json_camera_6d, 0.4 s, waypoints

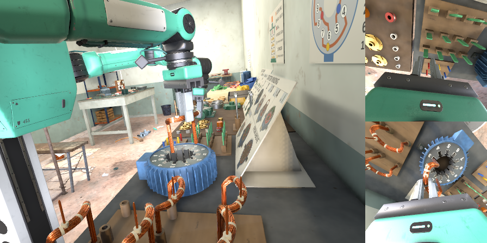R 10 -13 529, 13 96 24, -53 -14 84, 13. L 76 -32 940, -1 97 26, -23 25 -94, 21. Base. Camera 1122, -13 -96 -23
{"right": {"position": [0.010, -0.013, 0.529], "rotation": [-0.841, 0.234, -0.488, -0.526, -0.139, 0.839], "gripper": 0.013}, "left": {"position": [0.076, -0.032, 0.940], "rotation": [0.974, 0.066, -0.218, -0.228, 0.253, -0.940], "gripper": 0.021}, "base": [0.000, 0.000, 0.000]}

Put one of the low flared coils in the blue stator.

{"right": {"position": [0.015, 0.042, 0.545], "rotation": [-0.864, 0.214, -0.455, -0.490, -0.150, 0.859], "gripper": 0.000}, "left": {"position": [0.076, -0.032, 0.941], "rotation": [0.974, 0.066, -0.218, -0.228, 0.253, -0.940], "gripper": 0.021}, "base": [0.000, 0.000, 0.000]}
